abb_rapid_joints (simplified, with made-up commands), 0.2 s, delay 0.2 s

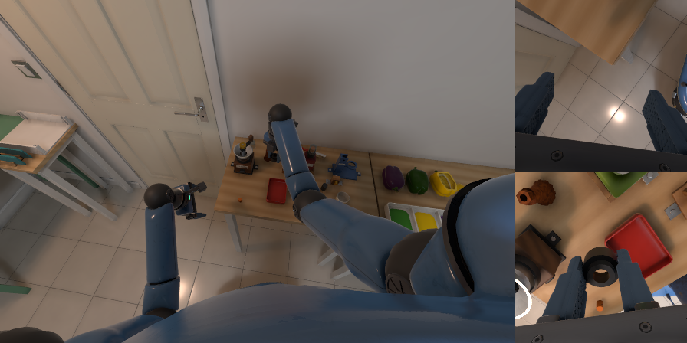R joints -1 32 75 0 -107 -128, 618 -204 158, 0 0 -100, -77 -63 0, 34. L joints -4 -1 112 17 -92 97, 489 125 133, 30 -31 -90, -95 -4 -30, 94. Torso joints 800. Base. Camera 100 -15 864, 54 -12 -83, -21 -98 0
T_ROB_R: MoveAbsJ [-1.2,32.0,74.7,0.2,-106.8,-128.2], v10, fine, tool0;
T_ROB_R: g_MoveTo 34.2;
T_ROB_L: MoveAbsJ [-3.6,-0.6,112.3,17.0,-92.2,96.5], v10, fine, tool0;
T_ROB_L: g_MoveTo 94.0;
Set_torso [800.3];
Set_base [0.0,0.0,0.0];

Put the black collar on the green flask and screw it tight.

T_ROB_R: MoveAbsJ [6.6,37.8,70.2,0.1,-107.8,-165.8], v300, fine, tool0;
T_ROB_R: g_MoveTo 26.4;
